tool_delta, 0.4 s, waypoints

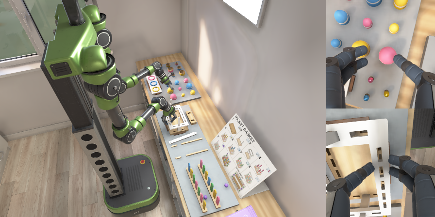R -34 1213 1048, -3 100 1, -97 -3 -26, 20, tips 0 -18 145, 12 19 146, -12 19 146. L -8 1166 1395, 39 88 29, 40 12 -91, 43, tips 0 31 145, 12 -30 146, -12 -29 146. Base. Camera 2070, -5 71 70, 100 7 0

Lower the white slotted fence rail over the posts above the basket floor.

R500500502500500500485t500514494i500487495m500486495 L500500500500500500501t500500500i500500500m500500500 B500500500
